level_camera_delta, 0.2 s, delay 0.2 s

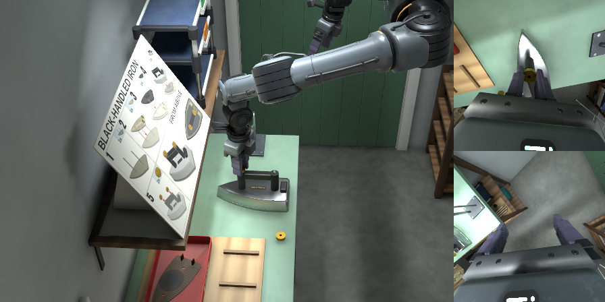R 247 1157 1823, -27 96 3, 55 13 83, 94. L -34 1252 1347, 0 100 0, 53 0 85, 25. Base. Camera 2178, -4 66 75, 100 6 0

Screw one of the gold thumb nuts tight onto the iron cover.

R500500500 L500500500500500500517
